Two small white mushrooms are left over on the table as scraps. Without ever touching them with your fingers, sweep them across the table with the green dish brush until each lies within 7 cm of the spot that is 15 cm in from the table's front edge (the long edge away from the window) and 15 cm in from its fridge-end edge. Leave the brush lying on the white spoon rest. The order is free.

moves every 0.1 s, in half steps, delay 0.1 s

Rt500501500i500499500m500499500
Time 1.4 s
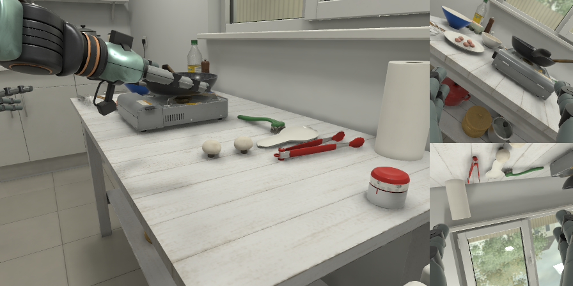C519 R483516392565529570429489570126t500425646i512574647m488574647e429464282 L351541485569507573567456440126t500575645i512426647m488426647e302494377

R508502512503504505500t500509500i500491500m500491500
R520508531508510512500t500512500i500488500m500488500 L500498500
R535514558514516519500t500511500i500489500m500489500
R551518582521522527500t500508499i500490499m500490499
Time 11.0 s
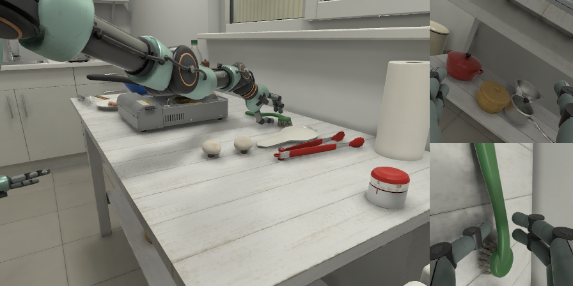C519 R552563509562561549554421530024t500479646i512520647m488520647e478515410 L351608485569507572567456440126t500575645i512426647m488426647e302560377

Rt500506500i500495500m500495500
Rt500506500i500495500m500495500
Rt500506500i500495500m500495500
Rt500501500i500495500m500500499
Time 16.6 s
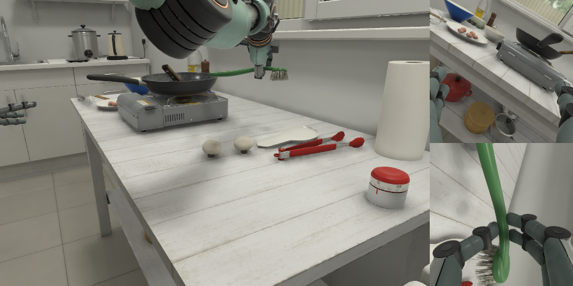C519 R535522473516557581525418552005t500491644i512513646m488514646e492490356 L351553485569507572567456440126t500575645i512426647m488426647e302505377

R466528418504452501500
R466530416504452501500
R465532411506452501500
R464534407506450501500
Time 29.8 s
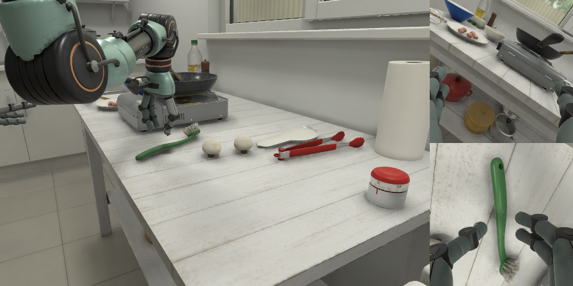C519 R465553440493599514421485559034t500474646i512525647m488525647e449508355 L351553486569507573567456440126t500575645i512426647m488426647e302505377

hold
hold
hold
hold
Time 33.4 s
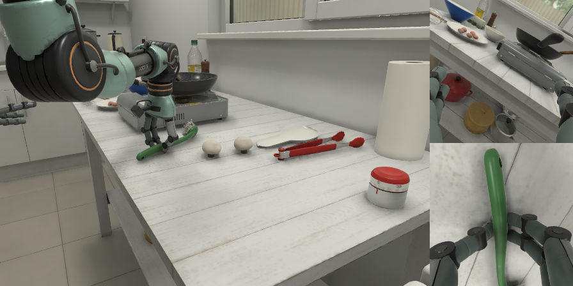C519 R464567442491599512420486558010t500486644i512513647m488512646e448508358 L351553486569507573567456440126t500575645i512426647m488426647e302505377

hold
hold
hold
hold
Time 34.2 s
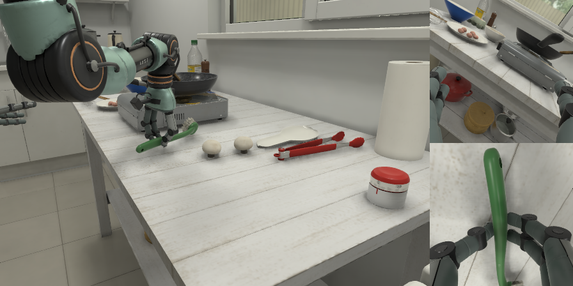C519 R465561442492599512420486558010t500486644i512513647m488512646e448508358 L351553486569507572567456440126t500575645i512426647m488426647e302505377

R504434493
R503452495
R503474496
Rt500517493i500483492
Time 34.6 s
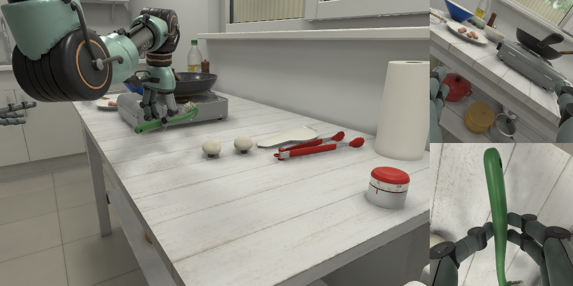C519 R465550441492599512420486558010t500486644i512513647m488512646e450508358 L351553485569507572567456440126t500575645i512426647m488426647e302505377

hold
hold
R509494486496496491500
R520490469489494482500
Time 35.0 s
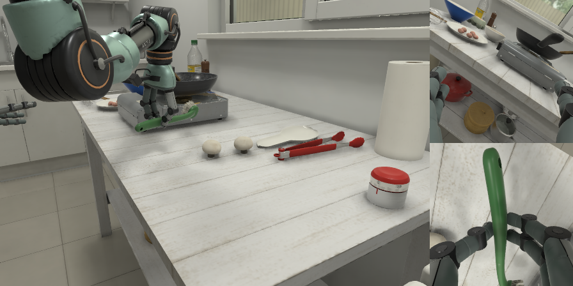C519 R466549440492599512420486558010t500485644i512513646m488512646e450508358 L351553486569507572567456440126t500575645i512426647m488426647e302505377

R534486452483492472500
R543484439478488465500
R546484432475488460500
R547484428472488458500
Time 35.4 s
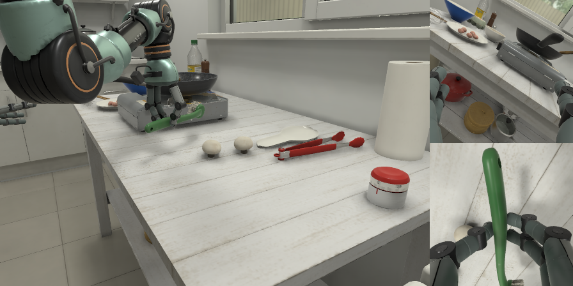C519 R474546430512599499415511552010t500485644i512513646m488512646e447508356 L351553486569507572567456440126t500575645i512426647m488426647e302505377

R547486428472492458500
R548488426472494458500
R548490422470496457500
R547492420470498457500
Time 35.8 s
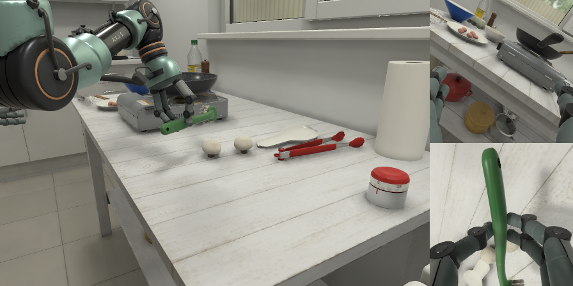C519 R484544415540590482421544542010t500485644i512513646m488512646e440509352 L351553486569507572567456440126t500575645i512426647m488426647e302505377

R545496419472502458500
R543500419472506458500
R543502419472510456500
R541504420472512458500
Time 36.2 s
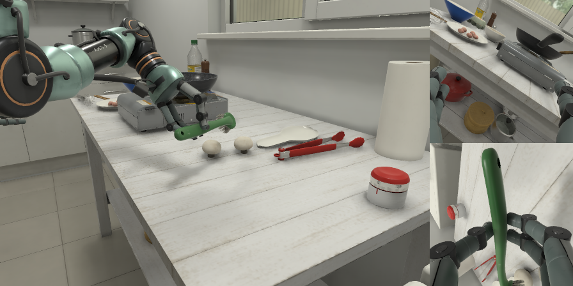C519 R494543398563569464439572532010t500485644i512513646m488512646e435509344 L351553485569507572567456440126t500575645i512426647m488426647e302505377

R539508420474514458500
R539514420475514460500
R534530433482512468500
R526548452488508479500
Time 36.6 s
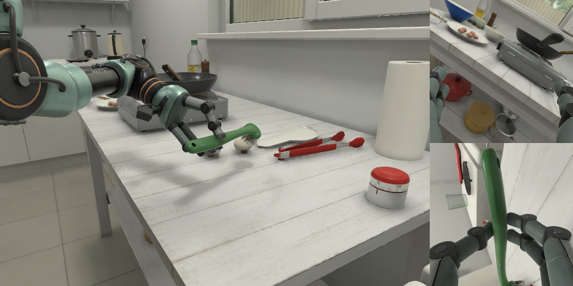C519 R502544382575541448465591522010t500485644i512513646m488512646e436509338 L351553486569507572567456440126t500575645i512426647m488426647e302505377

R514554472494504491500
R507552485
R504542493
R503536495
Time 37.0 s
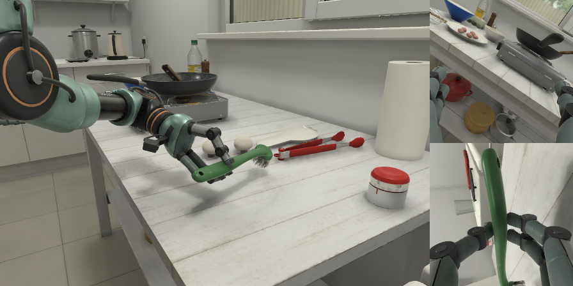C519 R505555377576534444471594518010t500485644i512513646m488512646e440509337 L351553486569507572567456440126t500575645i512426647m488426647e302505377

R501520494
hold
R500500498
hold
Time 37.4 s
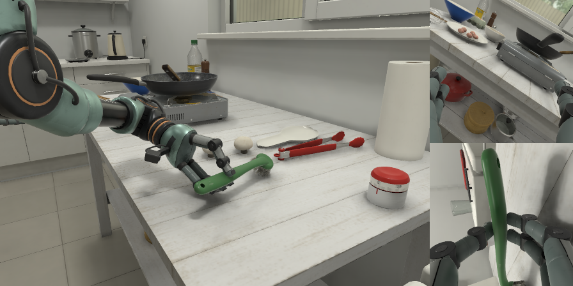C519 R505559377576534444471594518010t500485644i512513646m488512646e441509338 L351553486569507572567456440126t500575645i512426647m488426647e302505377

Rt500513495i500488495m500487495
R498500498t500504498i500496498m500496498
R498502498t500499500i500501500m500501500
Rt500498500i500502500m500502500
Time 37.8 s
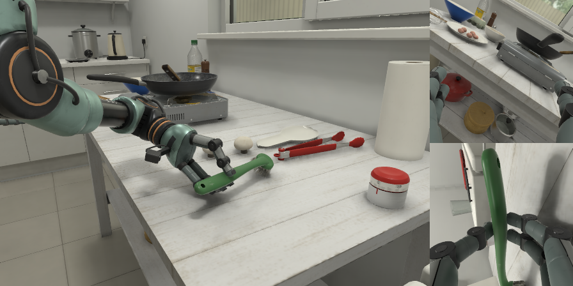C519 R505559377576534444471594519011t500484645i512513646m488513646e441509339 L351553486569507572567456440126t500575645i512426647m488426647e302505377

Rt500497500i500503500m500503500
Rt500496500i500504500m500504500
Rt500491501i500510500m500511500
Rm500510500
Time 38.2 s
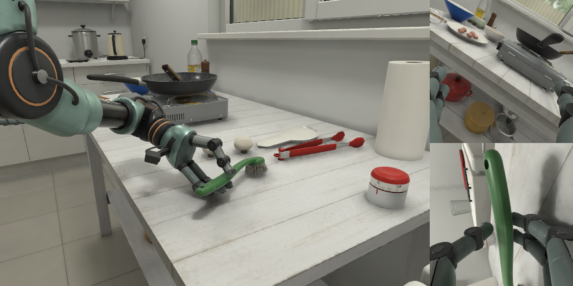C519 R505559377576534444471594519019t500481645i512517647m488517647e441509339 L351553486569507572567456440126t500575645i512426647m488426647e302505377

R500498498
Ri500503500m500503500
hold
hold
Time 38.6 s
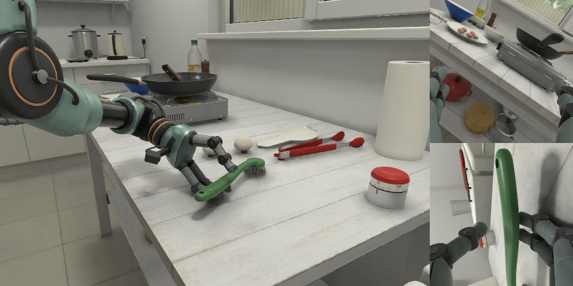C519 R505559377576534444471594519034t500474646i512526647m488525647e441509339 L351553486569507572567456440126t500575645i512426647m488426647e302505377

R502500498507496507500
R505500497513494517500
R507502495518492524500
R511502496523488529500
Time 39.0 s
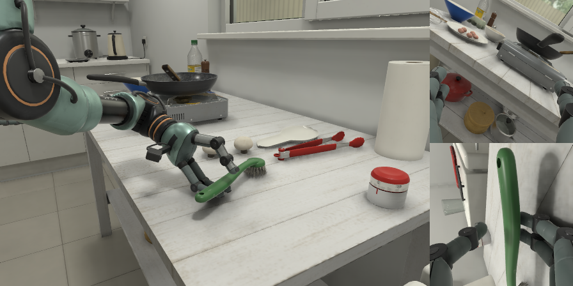C519 R506560377574543448464590523035t500474646i512526647m488525647e442508336 L351553486569507572567456440126t500575645i512426647m488426647e302505377

R513502496524488531500
R511502496524488531500i500499500
R511504498524488531500
R510506500526490532500
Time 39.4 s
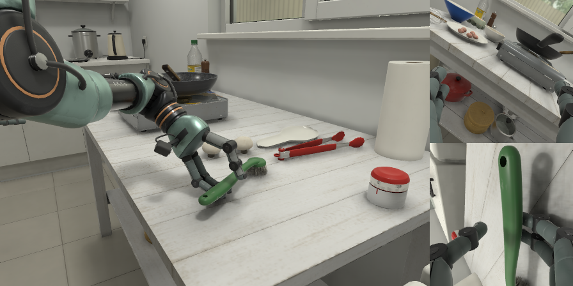C519 R508561377566566464443575533035t500474646i512526647m488526647e449506324 L351553485569507572567456440126t500575645i512426647m488426647e302505377

R512506500527492530500
R513506498527492530500
R511506498528490532500
R510506500528490534500
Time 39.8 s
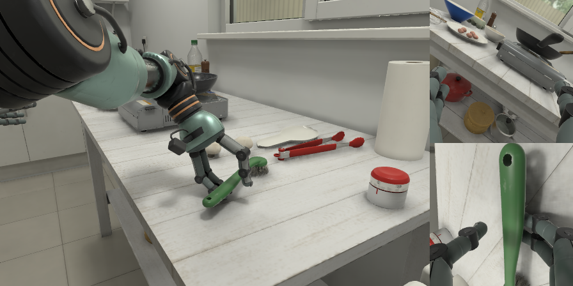C519 R510563377554581479429558540034t500474646i512526647m488526647e465498313 L351553485569507572567456440126t500575645i512426647m488426647e302505377

R510506500528492534500
R510504502528494532500
R507504504528496532500
R507502504526496532500
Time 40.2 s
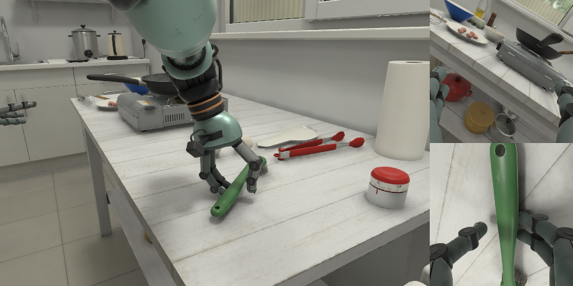C519 R512565378532595502415528544034t500474646i512525647m488526647e488479305 L351553485569507572567456440126t500575645i512426647m488426647e302505377

R505500505526496532500
R505498507526496532500
R503498505522498525500
R503498505515498517500
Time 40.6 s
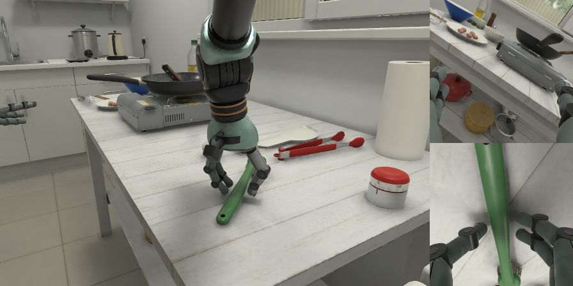C519 R512565380511597520410501545034t500474646i512525647m488526647e505458308 L351553485569507572567456440126t500575645i512426647m488426647e302505377

R500498502508498510500
hold
hold
hold
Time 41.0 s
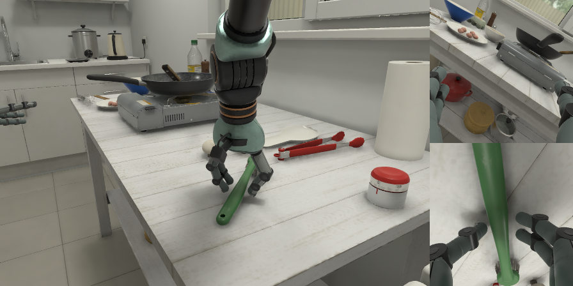C519 R512565381505597525410493544034t500474646i512525647m488526647e509452311 L351553485569507572567456440126t500575645i512426647m488426647e302505377

hold
hold
hold
R496498499
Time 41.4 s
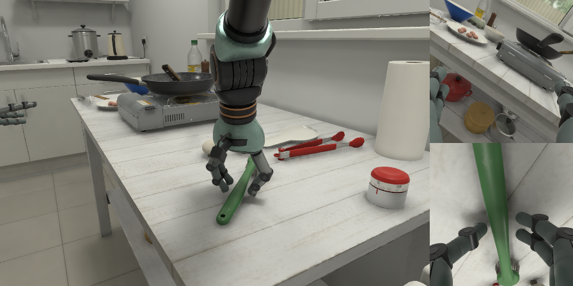C519 R512565381505597525410493544034t500474646i512525647m488526647e509452311 L351553485569507573567456440126t500575645i512426647m488426647e302505377

hold
hold
hold
R502498498500494500500t500505500i500495500m500495500
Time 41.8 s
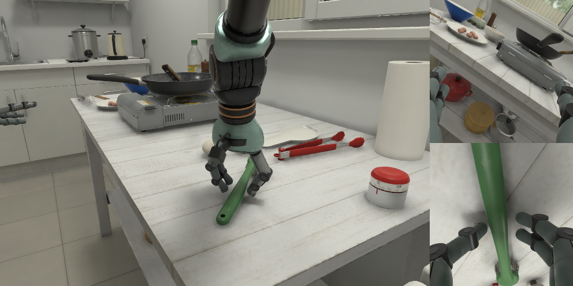C519 R512565381505597525410493544034t500474646i512525647m488526647e509452310 L351553485569507572567456440126t500575645i512426647m488426647e302505377

R504498499502490500500
R504498499500492500500t500505500i500495500m500495500
Rt500505500i500494500m500495500
Rt500505500i500495500m500495500
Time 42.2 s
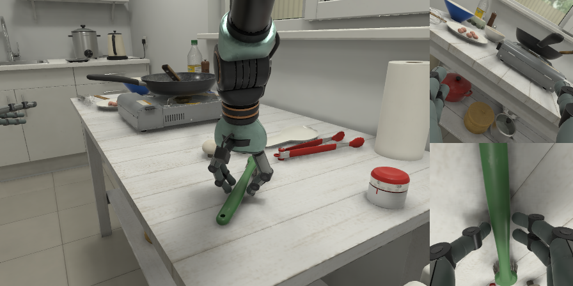C519 R513565381503597525408493539024t500479646i512520647m488521647e509451311 L351553485569507572567456440126t500575645i512426647m488426647e302505377

Rt500505500i500494500m500495500
Rt500501500i500499500m500495500
Rt500504498i500496498m500497499
Rt500512495i500490496m500492497
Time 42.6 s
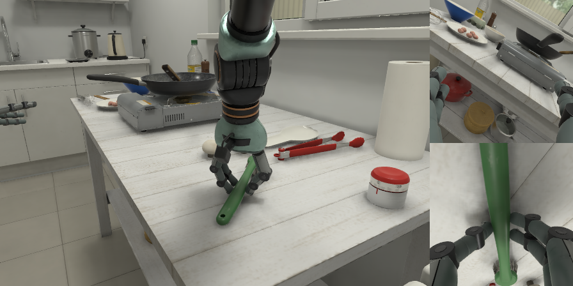C519 R513565381503597525408493539019t500481646i512518647m488517647e509451311 L351553485569507572567456440126t500575645i512426647m488426647e302505377

Rt500520491i500485494m500487494
Rt500522490i500483494m500485494
Rm500485494
hold
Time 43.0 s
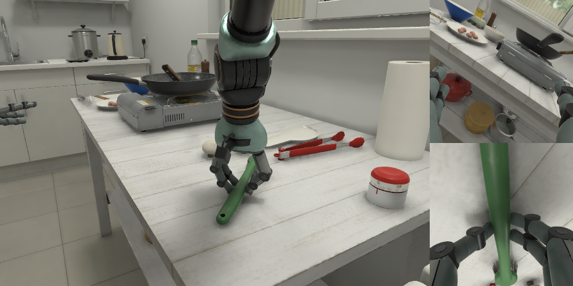C519 R513565381503597525408493539015t500483645i512517646m488516646e509451311 L351553485569507572567456440126t500575645i512426647m488426647e302505377

hold
R482484509502510500500
R463468519502522500500
R443454531500532500500
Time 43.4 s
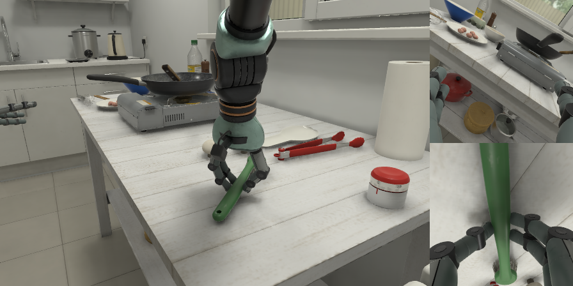C519 R512564381504597525409493542015t500483645i512516647m488516646e510450312 L352553485569507572567456440126t500575645i512426647m488426647e302505377

R431450537498540500500
R427452538500544498500
R432456535502544498500
R447468528502534500500
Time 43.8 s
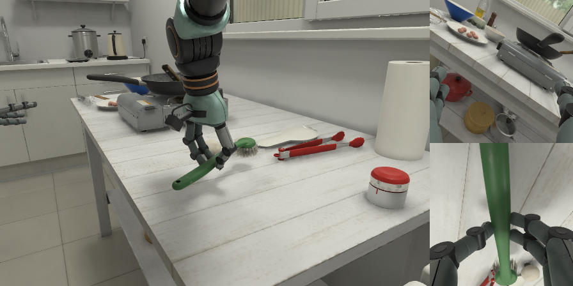C519 R498554389512597522426494567015t500483645i512516647m488516646e508455310 L351553486569507572567456440126t500575645i512426647m488426647e302505377

R461478521500522500500
R480490510500510500500
R491494504500504500500
hold
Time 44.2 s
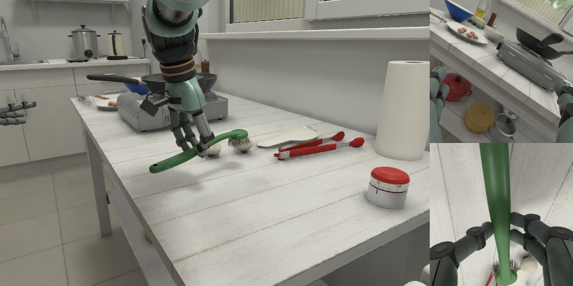C519 R492550393515597521436493576015t500483645i512517647m488516646e496470306 L351553485569507573567456440126t500575645i512426647m488426647e302505377

hold
R496496520500498500500
R489494543
R481490572500496500500
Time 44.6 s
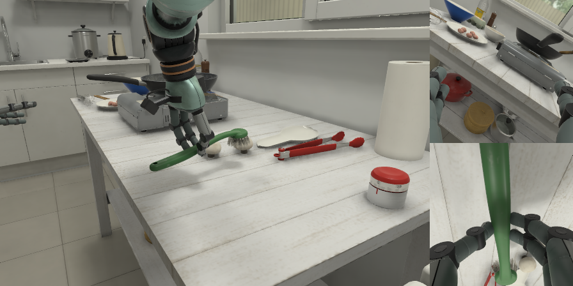C519 R491550396514597521436493576015t500483645i512516647m488516646e495473307 L351553485569507573567456440126t500575645i512426647m488426647e302505377

R476488589498494498500
R471486602498492500500
R470486606498494500500
R474486601498494500500
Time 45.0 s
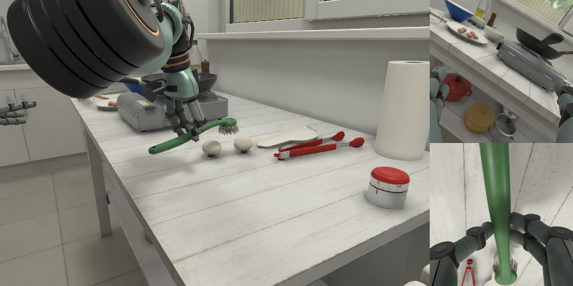C519 R486548414513597520432494573015t500483645i512517647m488516646e475496320 L351553485568507573567456441126t500575645i512426647m488426647e302505377

R476486589498494498500
R483488566
R487492542500498500500
R494496517
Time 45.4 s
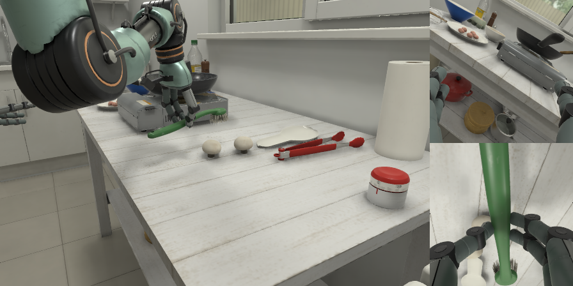C519 R482546431513597519430495571015t500483645i512517647m488516646e460507343 L351553486568507573567456441126t500575645i512426647m488426647e302505377

R499496504
hold
hold
hold
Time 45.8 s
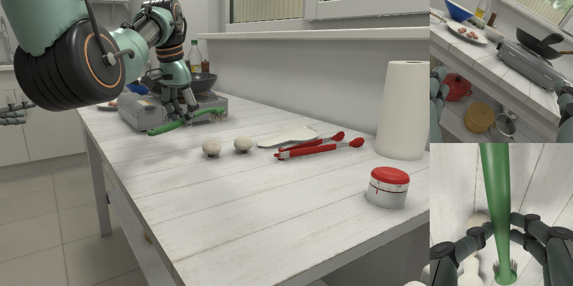C519 R482546433513597519430495571015t500483645i512517647m488516646e458507346 L351553485569507573567456440126t500575645i512426647m488426647e302505377

hold
hold
R500500498
hold
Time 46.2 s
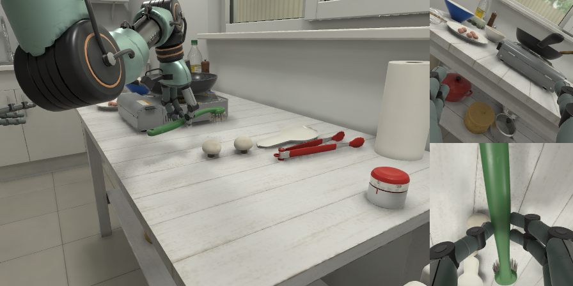C519 R482546433513597519430495571015t500483645i512517647m488516646e458507346 L351553486569507573567456440126t500575645i512426647m488426647e302505377

R500498498
hold
hold
R494514491
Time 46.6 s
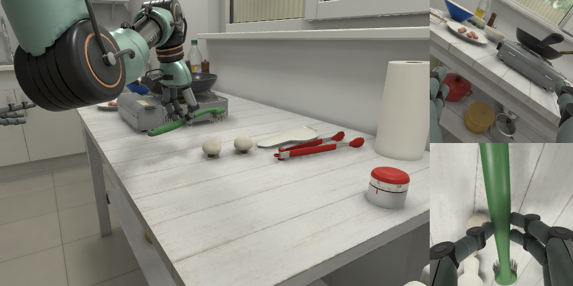C519 R482546433513597519430495571015t500483645i512517647m488516646e458507346 L351553486569507572567456440126t500575645i512426647m488426647e302505377

R486532481
R477550473
R473556470
R477560473
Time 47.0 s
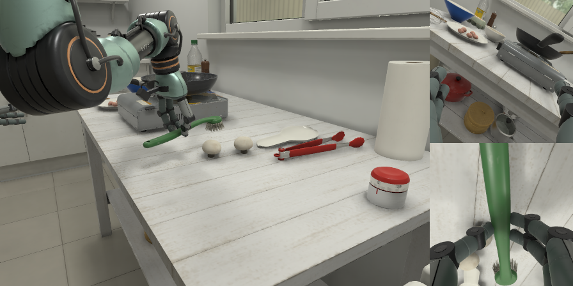C519 R479553429513597519430495571015t500483645i512517647m488516646e455508342 L351553486569507572567456440126t500575645i512426647m488426647e302505377

R484554478502500498500
R496536481
R502518478500502500500
R508504481
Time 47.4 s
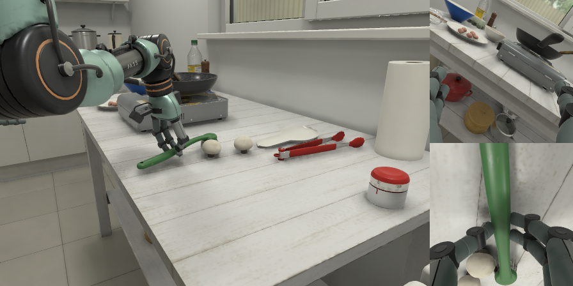C519 R476563425513597520430495571015t500483645i512517647m488516646e449508337 L351553486569507572567456440126t500575645i512426647m488426647e302505377

R508500481500504500500
R507498483
R506498483
R505498485500502500500
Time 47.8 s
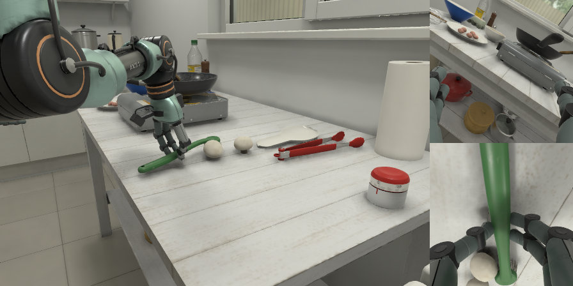C519 R478564422513597519431495573015t500483645i512517647m488516646e451507333 L351553485569507572567456440126t500575645i512426647m488426647e302505377

R506498483500504500500
R508498481500504500500
R509498475500506500500
R511498466500510500500
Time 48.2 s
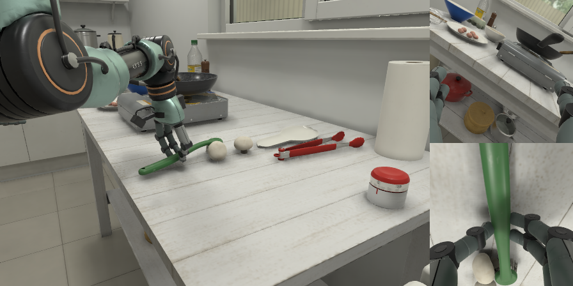C519 R479564418514597519433495574015t500483645i512517647m488516646e454506330 L351553486569507572567456440126t500575645i512426647m488426647e302505377

R513498454502514500500
R515498444500518500500
R516498440500518498500
R514498440500520498500
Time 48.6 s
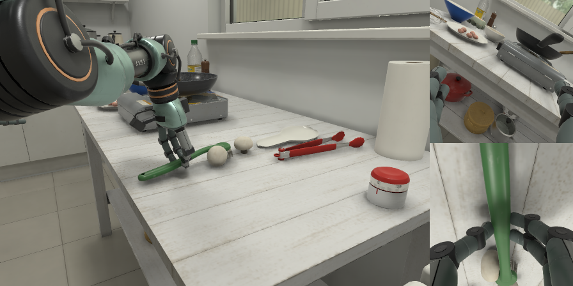C519 R482563409516597517441495581015t500483645i512517647m488516646e459503322 L351553485569507572567456440126t500575645i512426647m488426647e302505377

R513498437500520500500t500520491i500483493m500484493
R510498439500520500500
R508500438500520500500
R506498440500518500500
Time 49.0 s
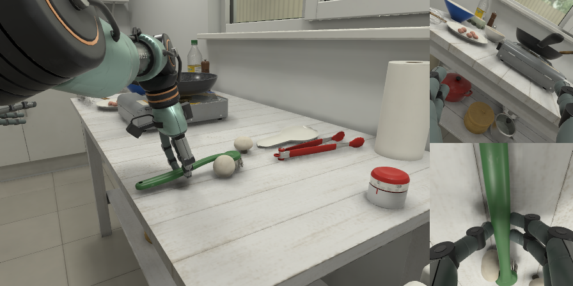C519 R485563396518597515453495588015t500483645i512516647m488516646e465496311 L351553485569507572567456440126t500575645i512426647m488426647e302505377

R504498440500518500500
R500500437500520500500
R498500438500520500500
R498498438500518500500
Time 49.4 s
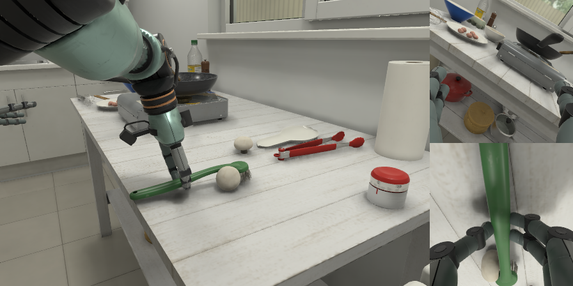C519 R485564384520597513466495594015t500483645i512516647m488516646e471488301 L351553485569507572567456440126t500575645i512426647m488426647e302505377

R496498438500518500500
R496498440500518500500
R495498444500518500500
R495498452500514500500
